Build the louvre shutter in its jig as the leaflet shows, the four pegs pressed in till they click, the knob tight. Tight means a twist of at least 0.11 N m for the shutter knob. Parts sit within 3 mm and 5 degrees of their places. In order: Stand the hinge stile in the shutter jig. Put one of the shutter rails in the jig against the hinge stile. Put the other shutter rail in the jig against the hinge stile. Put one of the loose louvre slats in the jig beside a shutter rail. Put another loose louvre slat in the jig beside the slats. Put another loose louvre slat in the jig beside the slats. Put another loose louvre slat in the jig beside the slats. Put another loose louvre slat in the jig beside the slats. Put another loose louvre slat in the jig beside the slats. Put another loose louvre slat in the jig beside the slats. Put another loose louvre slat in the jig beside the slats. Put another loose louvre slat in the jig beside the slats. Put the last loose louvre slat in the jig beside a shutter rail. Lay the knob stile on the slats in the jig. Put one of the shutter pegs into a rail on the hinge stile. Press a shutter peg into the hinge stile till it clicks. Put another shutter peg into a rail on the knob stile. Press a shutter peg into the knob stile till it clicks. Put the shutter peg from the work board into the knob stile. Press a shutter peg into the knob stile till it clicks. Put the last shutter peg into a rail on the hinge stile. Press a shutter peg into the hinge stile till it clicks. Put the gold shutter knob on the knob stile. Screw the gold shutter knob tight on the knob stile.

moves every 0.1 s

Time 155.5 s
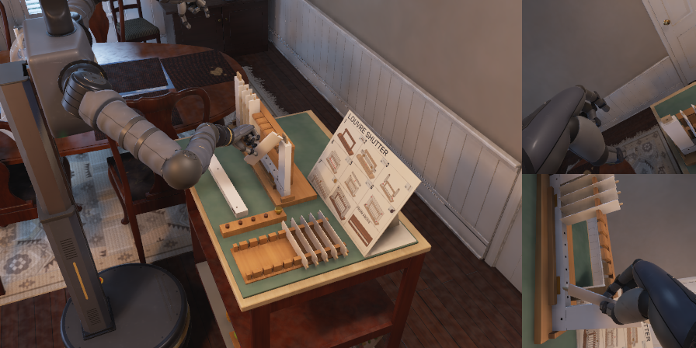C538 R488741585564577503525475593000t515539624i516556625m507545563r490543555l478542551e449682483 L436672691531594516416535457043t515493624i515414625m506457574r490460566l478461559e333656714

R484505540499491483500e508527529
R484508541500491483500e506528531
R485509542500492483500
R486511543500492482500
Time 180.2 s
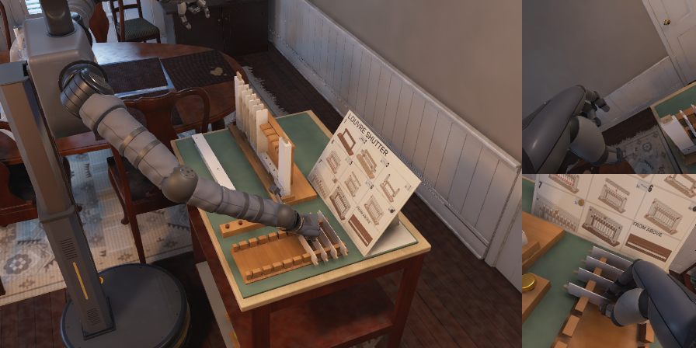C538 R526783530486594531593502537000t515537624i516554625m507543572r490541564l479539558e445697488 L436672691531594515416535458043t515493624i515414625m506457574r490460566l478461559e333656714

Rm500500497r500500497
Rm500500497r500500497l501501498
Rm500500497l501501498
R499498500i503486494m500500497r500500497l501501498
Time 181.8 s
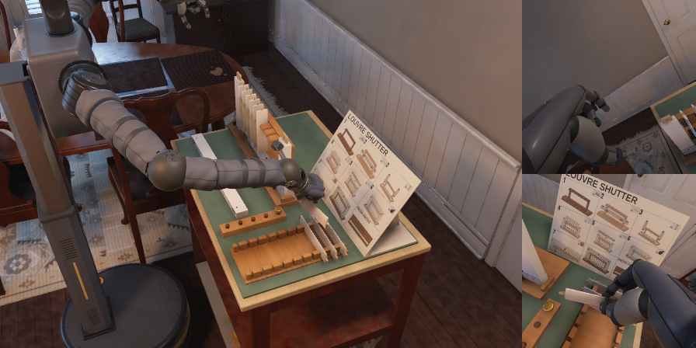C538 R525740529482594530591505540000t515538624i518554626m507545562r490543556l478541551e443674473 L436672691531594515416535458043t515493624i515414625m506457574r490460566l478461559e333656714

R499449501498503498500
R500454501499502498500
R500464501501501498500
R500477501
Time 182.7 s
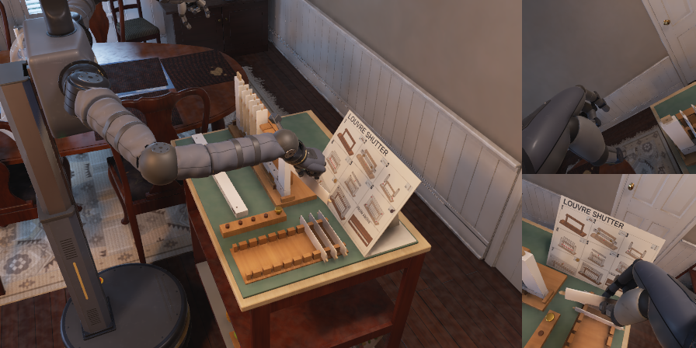C538 R526721530486594530593502538000t515538624i517554626m507545562r490543556l478541551e440666469 L436672691531594515416535458043t515493624i515414625m506457574r490460566l478461559e333656714

R499505500e500504500 L499505500e500506500
R500512500e500511500 L500512500e500512500
R500518500e500518500 L501518500e500518500
R500522500e500521500 L501522500e500521500
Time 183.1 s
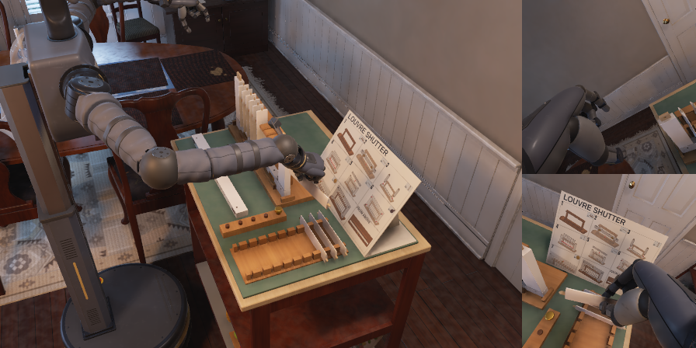C538 R526726530486594530593502538000t515538624i517554626m507545562r490543556l478541551e440670469 L436677691531594516416535458043t515493624i515414625m506457574r490460566l478461559e333660714

R500525500t504513496e500521500 L500525500e499521500
R500525500e501521501 L499525500e498522499
R500521500e500522500 L499522500e500522500
R500519500e500522500 L500520500e500521500
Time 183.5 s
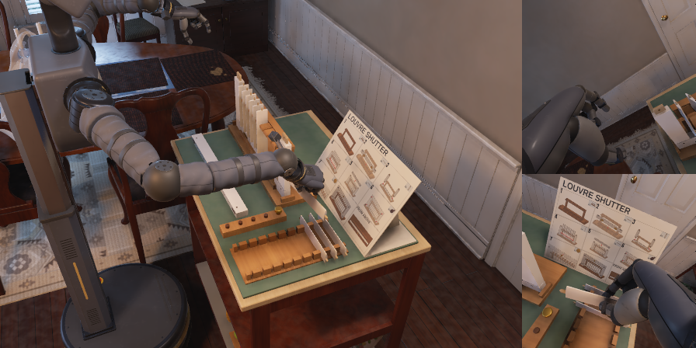C538 R526737530486594530593502538000t516538624i517555626m507545562r490543556l478541551e440680469 L436688691531594515416535458043t515493624i515414625m506457574r490460566l478461559e333670714

R500520500e500522500 L500520500e500521500
R500523500e500522500 L500522500e500522500
R500523500e500522500 L500522500e500523500
R500522500e500522500 L500523500e500523500
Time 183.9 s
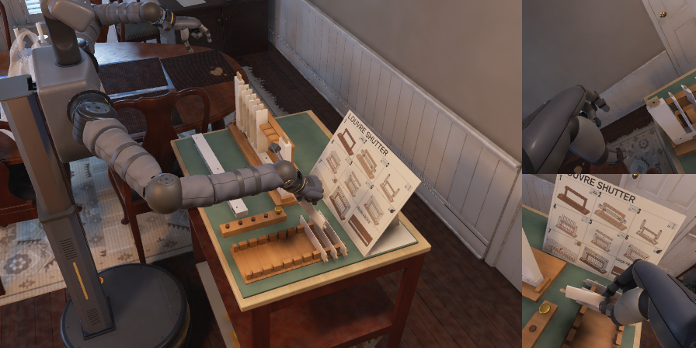C538 R526747530486594530593502538000t516538624i517555626m507545562r490543556l478541551e440689469 L436697691531594515416535458043t515493624i515414625m506457574r490460566l478461559e333679714

R500522500e500522500 L499523500e500523500
R499520500e499521499 L499520500e500522500
R499521500e500523500 L500521500e500522500
R500521500e500522500 L500521500e500521500
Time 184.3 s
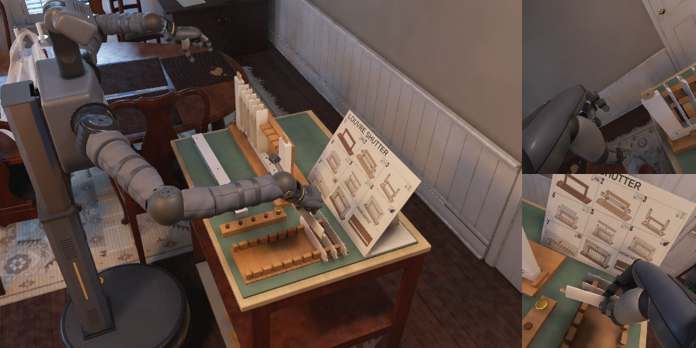C538 R526756530486594530593502538000t516538624i517555626m507545562r490543556l478541551e440699469 L436707691531594516416535458043t515493624i515414625m506457574r490460566l478461559e333689714

R500521500e500521500 L500520500e500521500
R500516500e500520499 L500517500e501520500
R500510500e499515499 L500511500e502515500
R500504500
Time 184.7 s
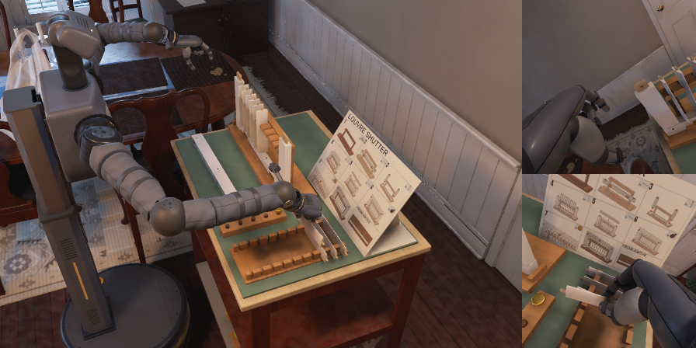C538 R526763530486594530593502538000t516538624i517555626m507545562r490543556l478541551e440707469 L436714691531594515416535457043t515493624i515414625m506457574r490460566l478461559e333697714

hold
hold
Rt504513495
hold
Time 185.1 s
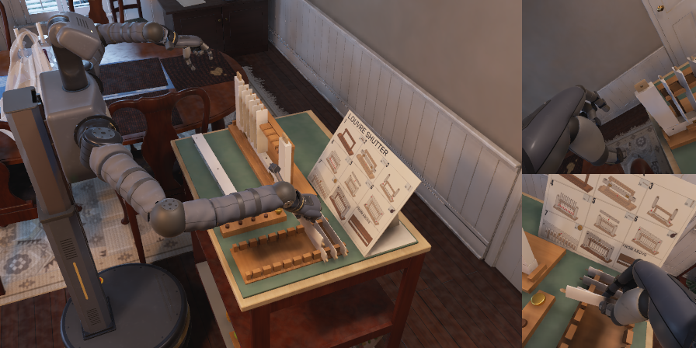C538 R526763530486594530593502538000t516538624i517555626m507545562r490543556l478541551e440708469 L436714691531594515416535458043t515493624i515414625m506457574r490460566l478461559e333697714

L500501500
R499494502496498498500
R498487503491496496500
R495479507488494494500
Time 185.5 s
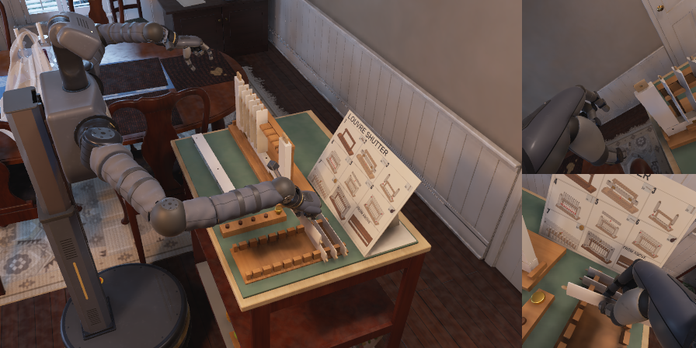C538 R526761530488596524592501540000t517538624i517555626m507545562r490543556l478541551e440707469 L436714690531594516416535458043t515493624i515414625m506457574r490460566l478461559e333697714

R492476512487491493500
R488473518487490491500
R484473524488490489500
R480474531489489488500
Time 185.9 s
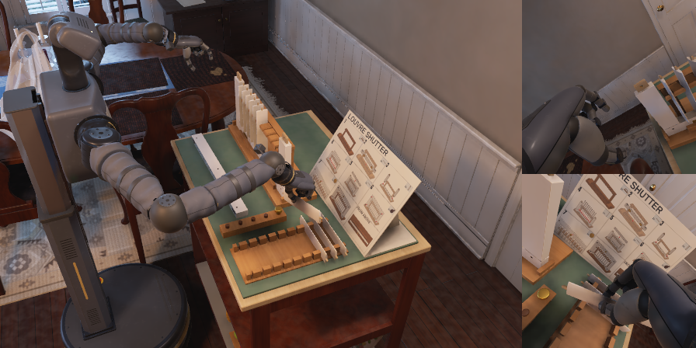C538 R521750537500600505585498552000t517538624i517555626m507545562r490543556l478541551e441704468 L436714691531594515416535457043t515493624i515414625m506457574r490460566l478461559e333697714

R477476536490489487500
R474479541492489487500
R472481545493489486500
R472485546493490486500
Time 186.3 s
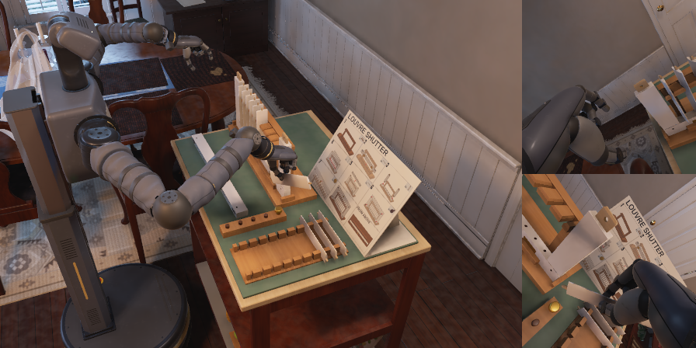C538 R511740553521598493574489566000t517538624i517555626m507545562r490543556l478541551e443703471 L436714691531594515416535457043t515493624i515414625m506457574r490460566l478461559e333697714

R472489546493490485500e516498517
R473492544493490485500e518498521
R474495542493490485500e518502521
R476499539494490486500e518504524
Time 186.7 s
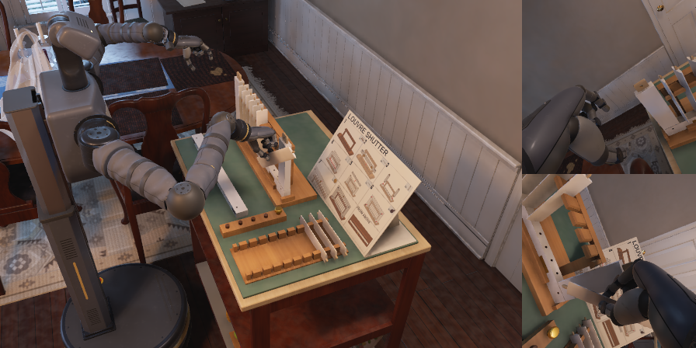C538 R499736572543589488560481578000t517538624i517555626m507545562r490543556l478541551e450703479 L436714691531594515416535458043t515493624i515414625m506457574r490460566l478461559e333697714

R477501537494489486500
R479503534493489485500
R480505531493490485500
R482507528494490485500
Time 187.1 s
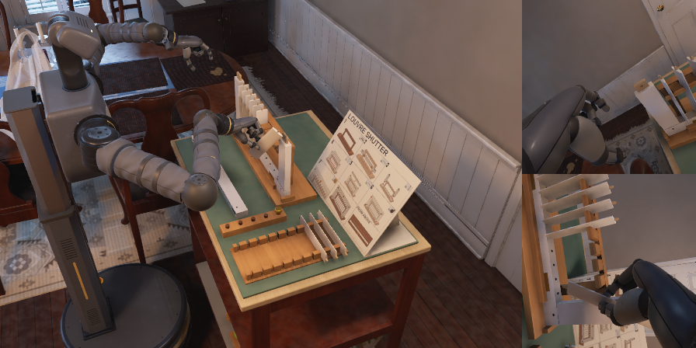C538 R491736587564576489542478588000t517538624i517555626m507545562r490543556l478541551e457706490 L436714691531594515416535457043t515493624i515414625m506457574r490460566l478461559e333697714

R484509526494489485500
R485510524494489485500e508510521
R486511522494489485500e507508518
R488512520495489485500
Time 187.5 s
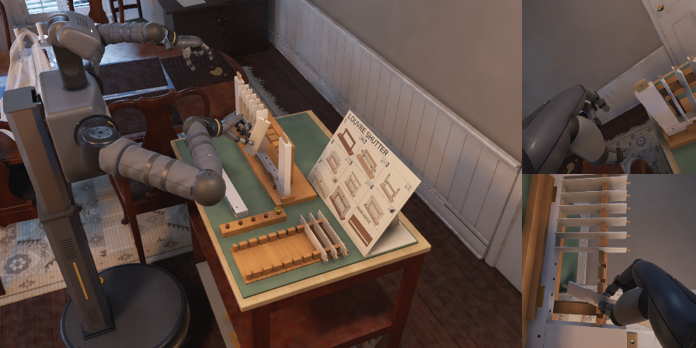C538 R485740598581559494522478595000t517538624i517555626m507545562r490543556l478541551e461710499 L436714691531594515416535458043t515493624i515414625m506457574r490460566l478461559e333697714

R490513519495488485500
R492514517495488485500
R494514515495488486500
R497515514496488486500
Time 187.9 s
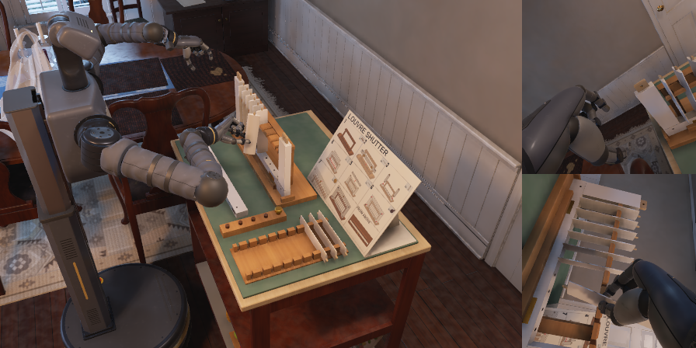C538 R481745606592540506501483599000t517538624i517555626m507545562r490543556l478541551e462715503 L436714691531594515416535457043t515493624i515414625m506457574r490460566l478461559e333697714

R499515513497488486500
R502516512497487486500t502512496i501485494
R505516512497486486500e498504497
R510516511498486486500
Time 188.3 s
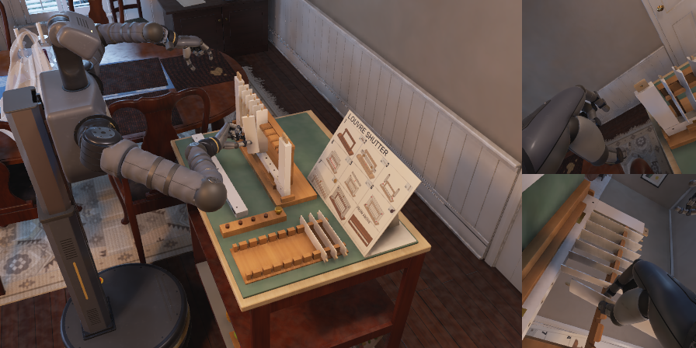C538 R482751612595520523479490597000t517538624i516554626m507545562r490543556l478541551e461719503 L436714691531594515416535458043t515493624i515414625m506457574r490460566l478461559e333697714

R514516510499487487500
R515514507500488489500
R514510506501490492500
R509506503501495496500
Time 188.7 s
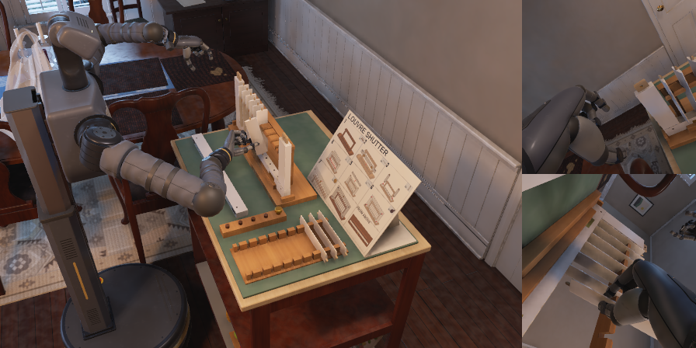C538 R487756616592505538463495593000t517538624i516554626m507545562r490543556l478541551e459723502 L436714691531594515416535458043t515493624i515414625m506457574r490460566l478461559e333697714

hold
hold
R500499500t501513495i503486494
hold
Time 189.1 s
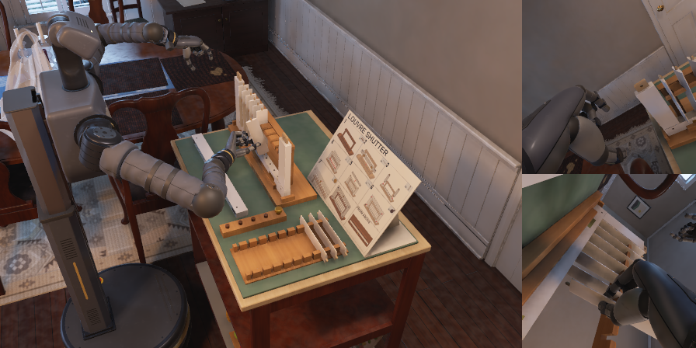C538 R489757617591503540460495591000t517538624i517554625m507545562r490543556l478541551e459723502 L436714691531594515416535457043t515493624i515414625m506457574r490460566l478461559e333697714

hold
R501500500497499499500
R501500500494499498500
R501500501493499498500
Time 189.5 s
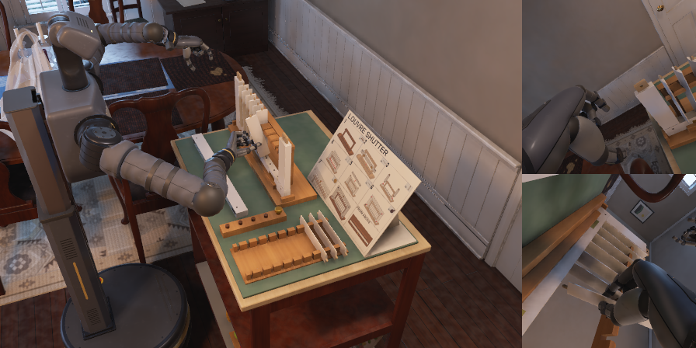C538 R489757617591504541459501591000t517538624i518554625m507545562r490543556l478541551e459722502 L436714691531594515416535457043t515493624i515414625m506457574r490460566l478461559e333697714

R501500501493499499500
R501500500493499499500
R501500500493499499500
R501500500496500499500
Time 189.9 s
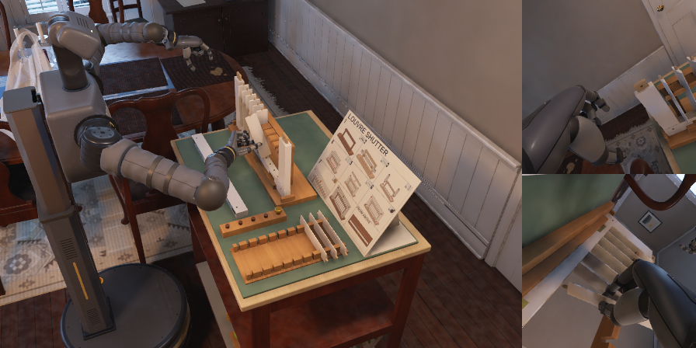C538 R490757617591506542458511590000t517538624i518554625m507545562r490543556l478541551e461717503 L436714691531594515416535458043t515493624i515414625m506457574r490460566l478461559e333697714

hold
R499500500
hold
hold
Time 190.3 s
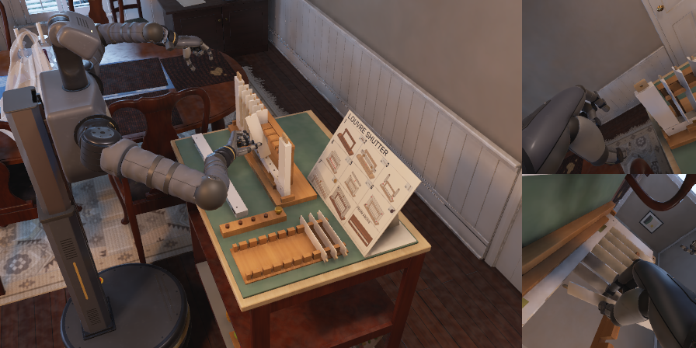C538 R490757617591506541458511590000t517538624i518554625m507545562r490543556l478541551e461717503 L436714691531594515416535458043t515493624i515414625m506457574r490460566l478461559e333697714

R500500500502499501500
R500500500504498502500
R500500500506498503500
R500500500506499503500e497507496
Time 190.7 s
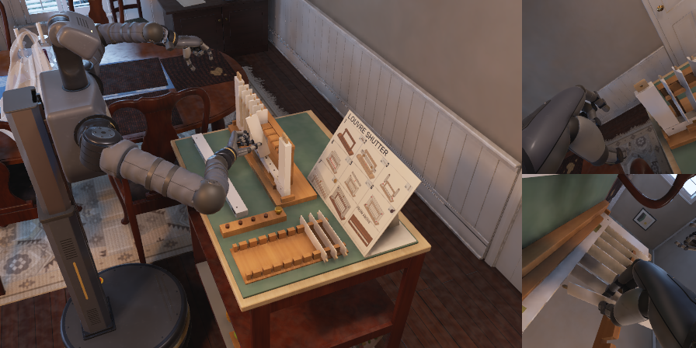C538 R490757618590506544456503590000t517538624i518554625m507545562r490543556l478541551e460720501 L436714691531594515416535458043t515493624i515414625m506457574r490460566l478461559e333697714

R500502499503499502500
R501504500
R503503501499500504500
R504502502498500506500
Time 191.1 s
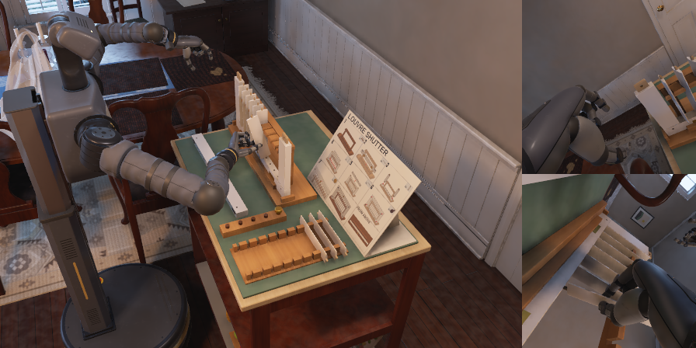C538 R490758618589510544455501590000t517538624i518554625m507545562r490543556l478541551e460720501 L436714691531594515416535457043t515493624i515414625m506457574r490460566l478461559e333697714

R503500501498500504500
R501500500
hold
hold
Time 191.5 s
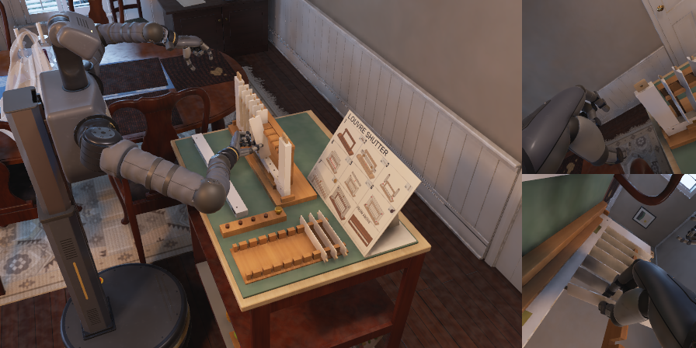C538 R491759618589513544455501590000t517538624i518554625m507545562r490543556l478541551e460719502 L436714691531594515416535458043t515493624i515414625m506457574r490460566l478461559e333697714

R503498501499500506500
R506498502498500511500
R508498502497500512500
R507499503496500511500
